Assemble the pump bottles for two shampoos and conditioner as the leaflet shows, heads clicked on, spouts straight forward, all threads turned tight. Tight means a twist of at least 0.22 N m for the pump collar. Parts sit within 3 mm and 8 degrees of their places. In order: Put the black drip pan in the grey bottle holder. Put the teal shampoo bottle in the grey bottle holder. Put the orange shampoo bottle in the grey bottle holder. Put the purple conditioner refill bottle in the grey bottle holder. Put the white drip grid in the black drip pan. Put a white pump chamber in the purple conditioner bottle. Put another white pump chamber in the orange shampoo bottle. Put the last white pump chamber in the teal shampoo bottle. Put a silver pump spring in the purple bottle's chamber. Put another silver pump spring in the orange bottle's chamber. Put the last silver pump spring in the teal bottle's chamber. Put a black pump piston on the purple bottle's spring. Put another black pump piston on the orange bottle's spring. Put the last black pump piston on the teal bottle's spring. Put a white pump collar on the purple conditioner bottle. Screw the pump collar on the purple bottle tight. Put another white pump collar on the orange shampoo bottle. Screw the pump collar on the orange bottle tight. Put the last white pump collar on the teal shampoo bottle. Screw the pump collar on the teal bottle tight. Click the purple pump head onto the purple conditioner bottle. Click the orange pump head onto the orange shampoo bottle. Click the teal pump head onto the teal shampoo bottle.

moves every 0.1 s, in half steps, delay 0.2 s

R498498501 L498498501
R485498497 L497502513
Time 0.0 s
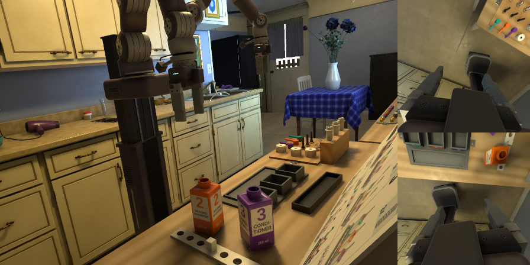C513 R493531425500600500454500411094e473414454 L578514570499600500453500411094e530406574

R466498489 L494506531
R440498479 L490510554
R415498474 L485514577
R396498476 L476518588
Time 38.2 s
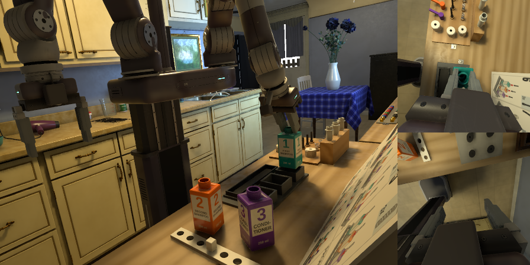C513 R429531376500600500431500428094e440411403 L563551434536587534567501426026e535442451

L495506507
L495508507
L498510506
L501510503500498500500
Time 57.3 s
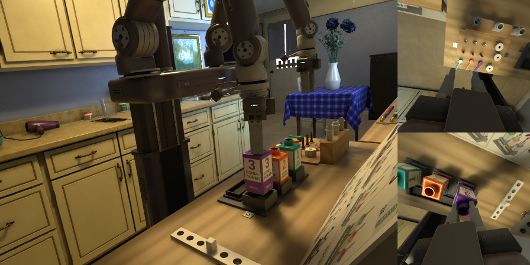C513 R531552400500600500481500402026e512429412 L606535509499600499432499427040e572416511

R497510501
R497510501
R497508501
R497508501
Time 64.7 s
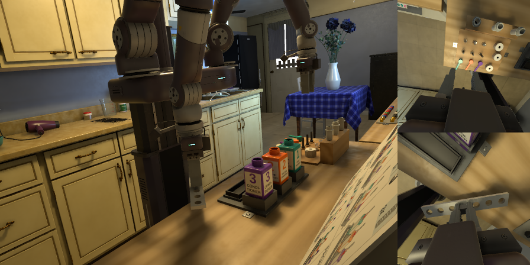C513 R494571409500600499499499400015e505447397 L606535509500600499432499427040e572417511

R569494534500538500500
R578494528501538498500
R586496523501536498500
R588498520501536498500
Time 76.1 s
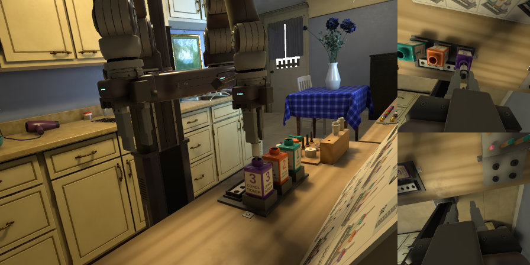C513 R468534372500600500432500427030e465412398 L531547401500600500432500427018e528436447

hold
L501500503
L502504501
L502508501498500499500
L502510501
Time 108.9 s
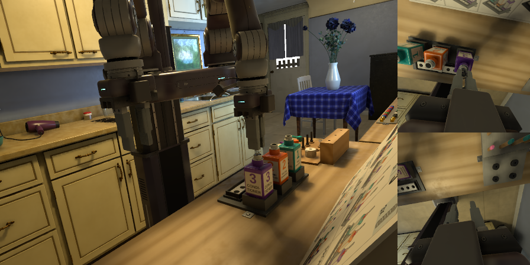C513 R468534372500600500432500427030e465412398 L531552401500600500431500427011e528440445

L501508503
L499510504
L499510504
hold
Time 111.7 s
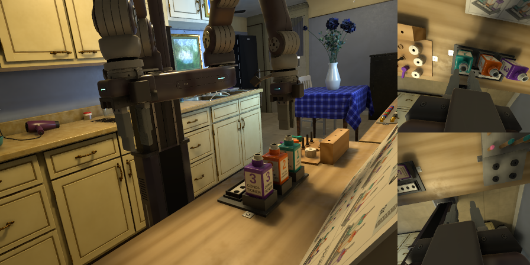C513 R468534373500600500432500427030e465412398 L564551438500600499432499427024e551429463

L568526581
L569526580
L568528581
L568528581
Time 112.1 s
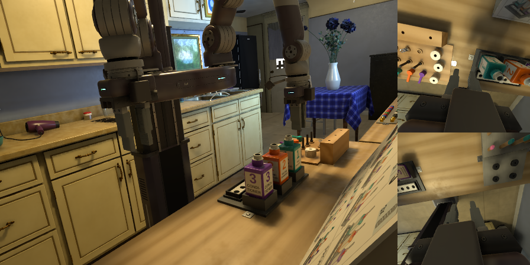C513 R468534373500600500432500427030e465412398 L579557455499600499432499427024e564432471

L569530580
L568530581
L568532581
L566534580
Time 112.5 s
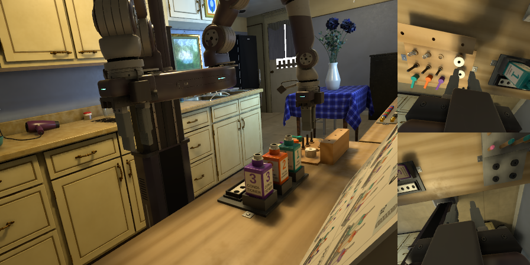C513 R468534373500600500432500427030e465412398 L595564473499600499432499427024e577438482

L563536578
L559540573
L548540558
L529538535
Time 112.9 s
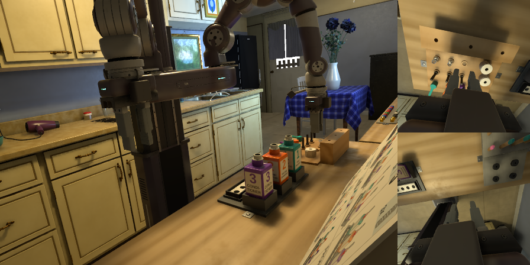C513 R468534373500600500432500427030e465412398 L608572488499600499432498427024e587446494

L513528516
L503512507
hold
hold
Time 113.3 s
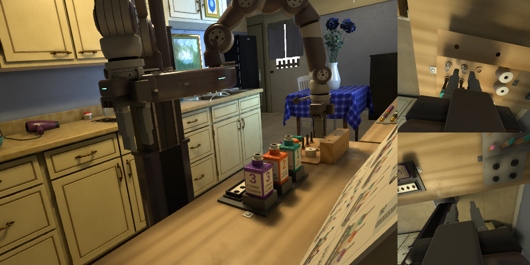C513 R468534373500600500432500427030e465412398 L611577492500600499432499427024e591452497

hold
hold
L500500500
L498500499
hold
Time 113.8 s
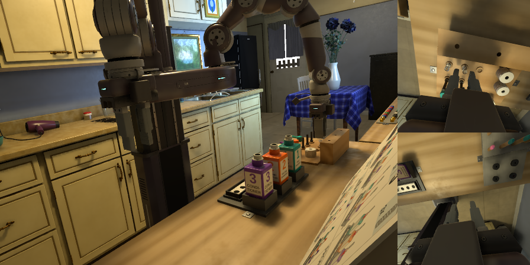C513 R468534373500600500432500427030e465412398 L610577492500600499432499427024e591452497

hold
hold
L498508499501498498500
L497518498
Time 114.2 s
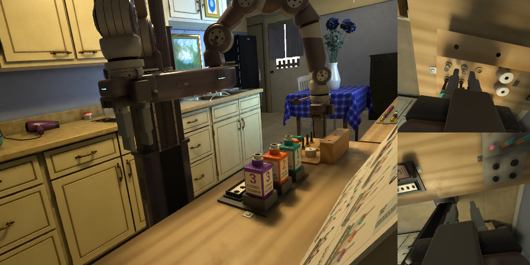C513 R468534373500600500432500427030e465412398 L610577491500600499432499427024e590452497

L497522498
L498520499
hold
L499502502
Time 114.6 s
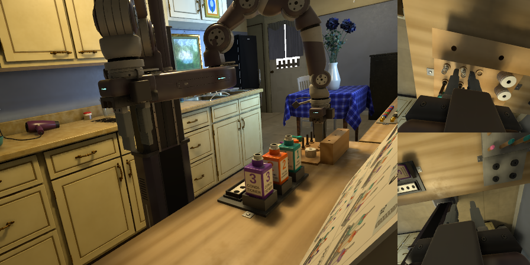C513 R468534373500600500432500427030e465412398 L610582491500600500432500426024e591457495

hold
L498498503500500500485
hold
hold
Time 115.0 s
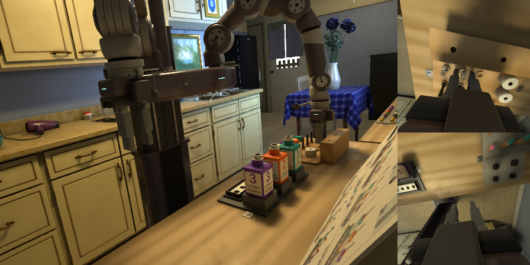C513 R468534373500600500432500427030e465412398 L610582491500600500432500426011e591457496

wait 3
L497478498
L493458493
L476442476
L456436455
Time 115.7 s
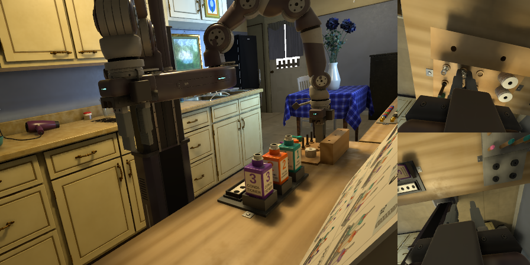C513 R468534373500600500432500427030e465412398 L610579490501600500432500426011e590453495

L443440438
L437446429
L434452427
L432456426
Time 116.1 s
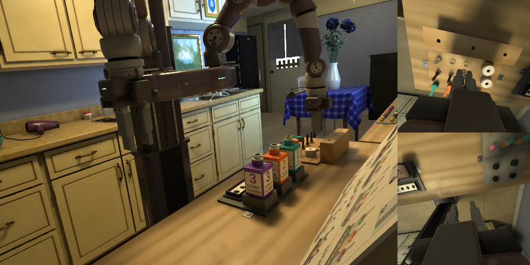C513 R468534373500600500432500427030e465412398 L601566480501600500432501426011e581440486

L430460425
L429460424
L429462424
L429464424
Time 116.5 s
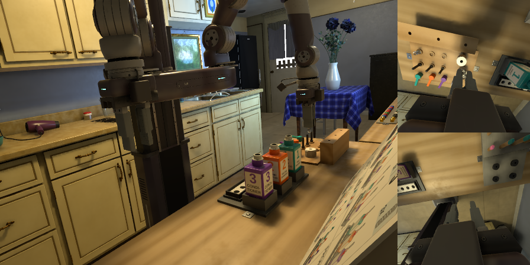C513 R468534373500600500432500427030e465412398 L587557464501600501432502426011e567432476

L430466422
L430466422
L430468422
L429470424498500503500
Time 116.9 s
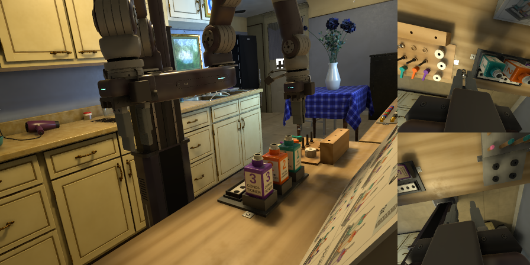C513 R468534373500600500432500427030e465412398 L570549445502600501432502426011e554427468

L428474421
L428478421
L430490425
L436502431
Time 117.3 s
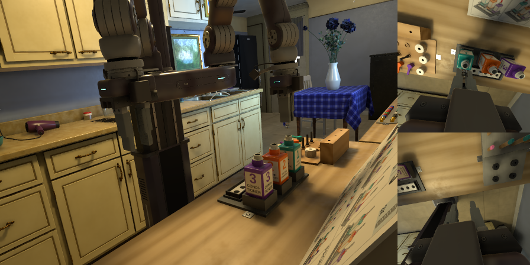C513 R468534373500600500432500427030e465412398 L557544430501600501432502426011e543425461

L457518453
L477528477
L493522493
hold
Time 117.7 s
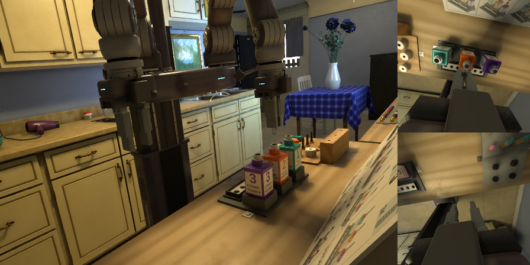C513 R468534372500600500432500427030e465412398 L546547417501600501432501426011e537430455

hold
hold
hold
L501504503499502502500
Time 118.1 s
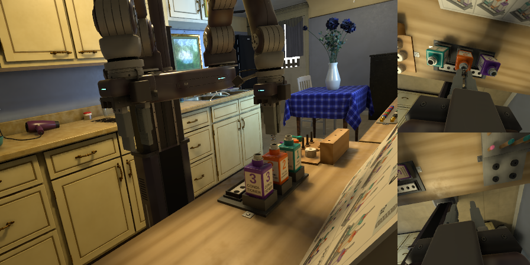C513 R468534373500600500432500427030e465412398 L546548417501600500432501426011e537431454

L502508504
L502510504
L501510503
L499510504
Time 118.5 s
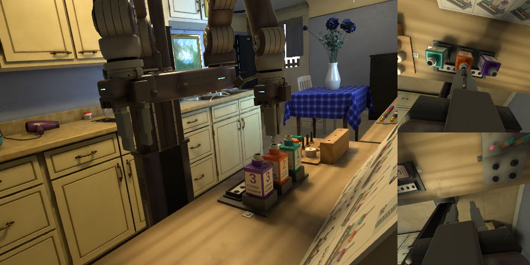C513 R468534373500600500432500427030e465412398 L546550417500600500432500427011e538432454

L499508504
L501508503
L501510503
L499510502
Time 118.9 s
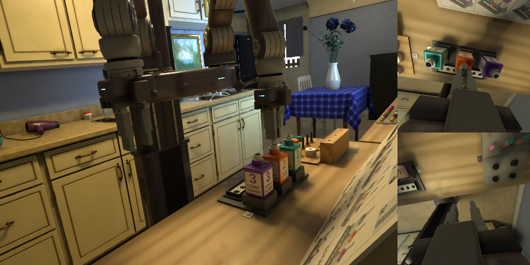C513 R468534373500600500432500427030e465412398 L546552417500600500432500427011e538434453

L499510502
L501510503
L501508503
L501504503
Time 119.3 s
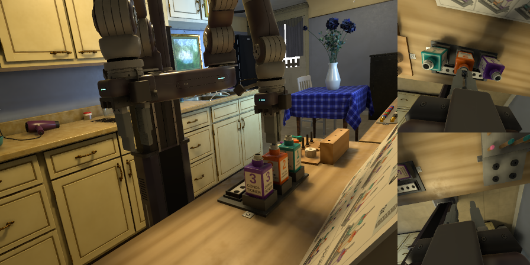C513 R468534372500600500432500427030e465412398 L546554417500600500432500427011e538436452

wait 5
L499498504
hold
hold
hold
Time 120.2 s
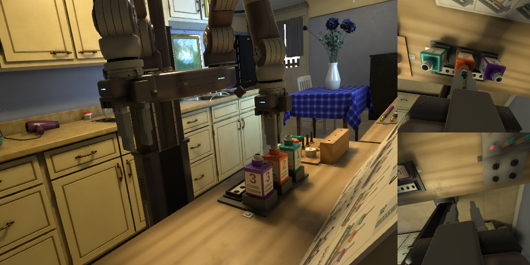C513 R468534373500600500432500427030e465412398 L546555418500600500432500427011e538436451

L501498503500500500510
hold
hold
hold
L503492507
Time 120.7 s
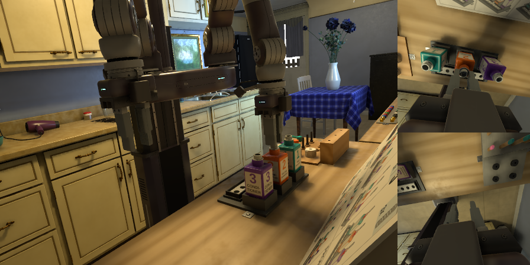C513 R468534373500600500432500427030e465412398 L546555418500600500432500427021e538436451

L506478512
L522472528
L542482551
L558494567
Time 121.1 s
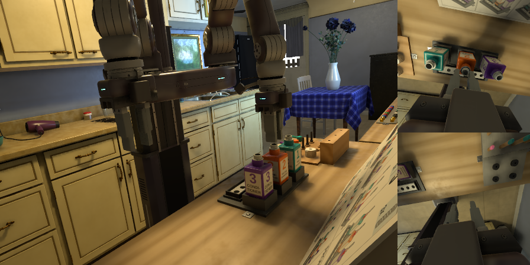C513 R468534372500600500432500427030e465412398 L548552420500600500432500427021e540433454

L567502576
L571508581
L571510581
L568512581501498498503
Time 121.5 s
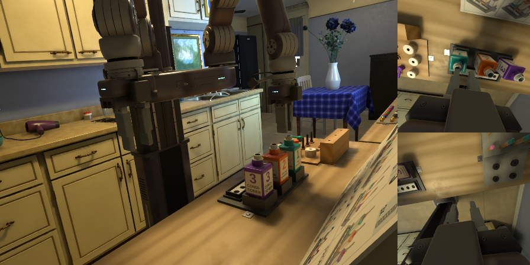C513 R468534373500600500432500427030e465412398 L563552437499600500432499427021e549430461

L568514581
L568516581
L571516581
L571518581
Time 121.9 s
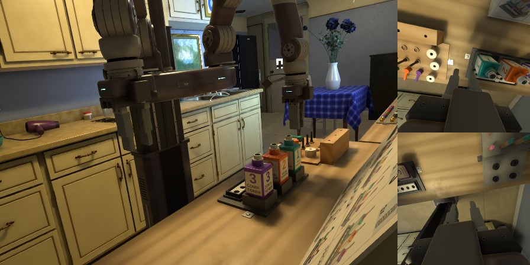C513 R468534373500600500432500427030e465412398 L576555452499600499432499426024e561431470

L569518580
L569518580
L569520582
L569522580
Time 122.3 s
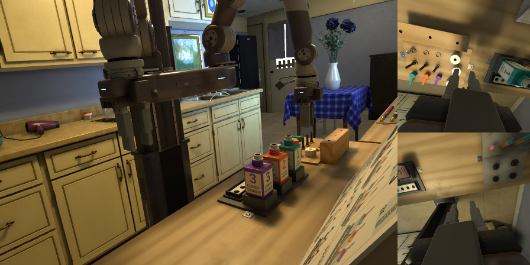C513 R468534373500600500432500427030e465412398 L592559471499600499432498426024e573434481

L569524580
L569526580
L566530580
L561536574
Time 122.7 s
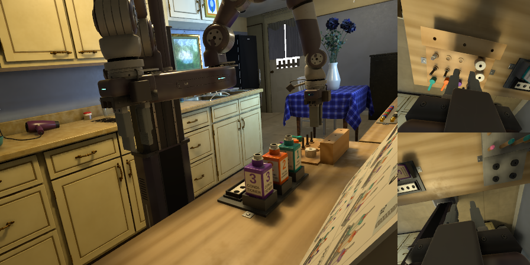C513 R468534373500600500432500427030e465412398 L605564485499600499432498426024e584440493

L558544567
L543546550
L524542529
L508530513
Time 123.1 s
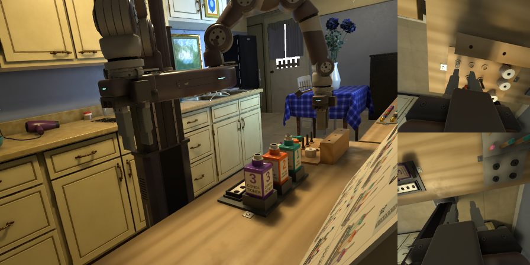C513 R468534373500600500432500427030e465412398 L617574499498600499432498426024e592450503

hold
L500502500
hold
hold
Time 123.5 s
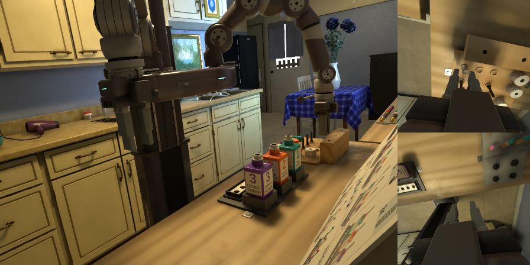C513 R468534373500600500432500427030e465412398 L618577500499600500432499426024e593454503

L499498502
hold
L497498501
hold
L498498499
hold
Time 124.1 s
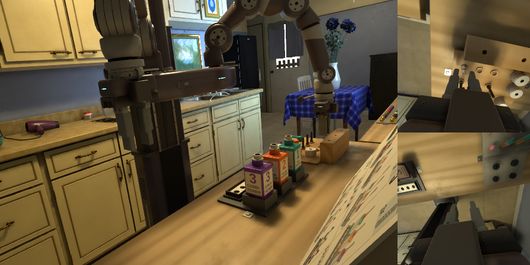C513 R468534373500600500432500427030e465412398 L618577500499600500432499426024e593454503

hold
L497508501499502497500
L498518499
L498520499501502498500
L500518500
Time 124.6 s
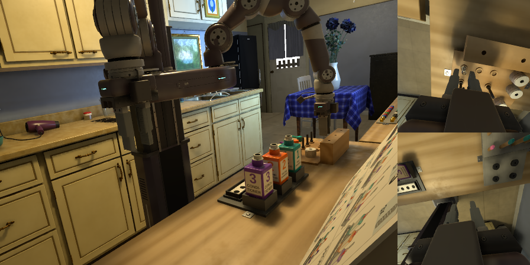C513 R468534373500600500432500427030e465412398 L618579499500600500432500427024e593456503

L499510502500500500500
L499502502
hold
L497498501500500500485
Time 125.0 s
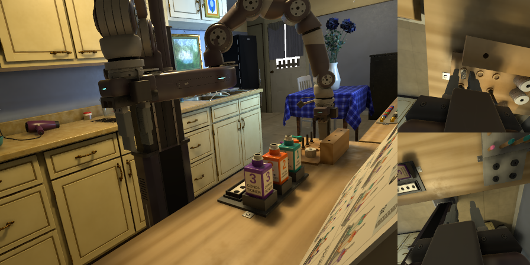C513 R468534373500600500432500427030e465412398 L618582499500600500431500427024e594458503

hold
hold
hold
hold
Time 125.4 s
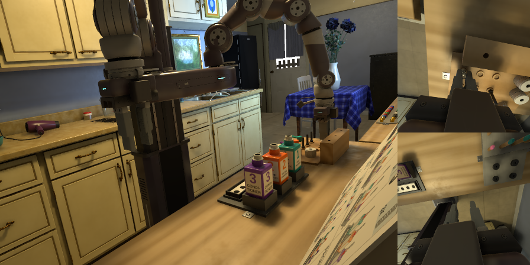C513 R468534373500600500432500427030e465412398 L618582499500600500431500427011e594458503

hold
L496480499
L490460493
L473446472
L455444449
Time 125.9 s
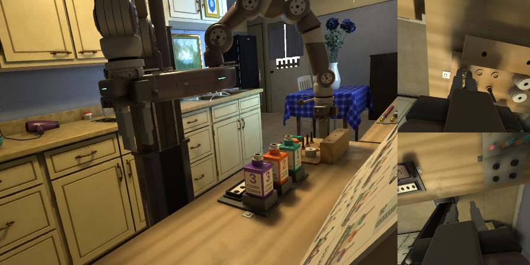C513 R468534373500600500432500427030e465412398 L617578498500600500431500427011e593454502

L442446436
L437452429
L434456427
L432458426
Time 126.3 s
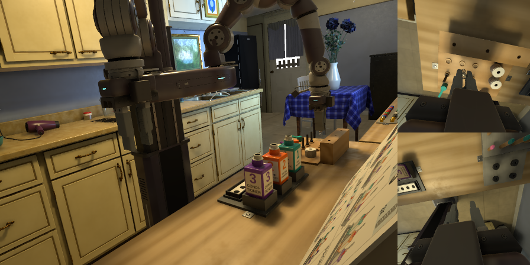C513 R468534373500600500432500427030e465412398 L606567486501600500431501427011e585443492

L432458426
L432460426
L432462426
L430462425
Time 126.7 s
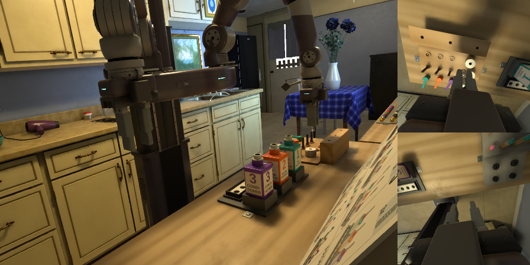C513 R468534373500600500432500427030e465412398 L592558470501600501431501427011e573434481

L432462423
L432464423
L430466425
L430468425498500503500
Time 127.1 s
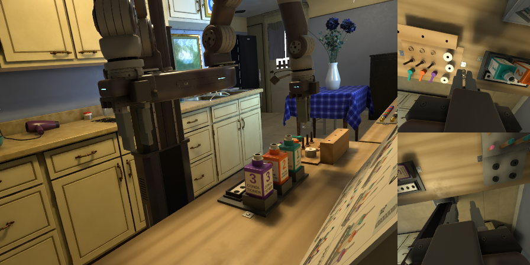C513 R468534373500600500432500427030e465412398 L578550453502600501431502427011e560427472

L432476426
L436484431
L457502450
L477518474
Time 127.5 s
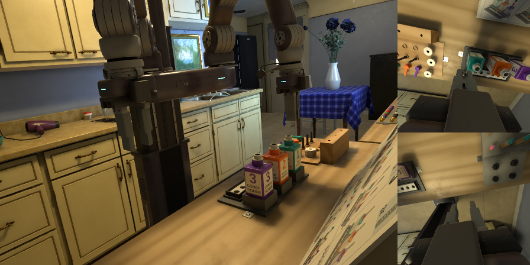C513 R468534373500600500432500427030e465412398 L564545437501600501431501427011e549425466

L491516492
hold
hold
hold
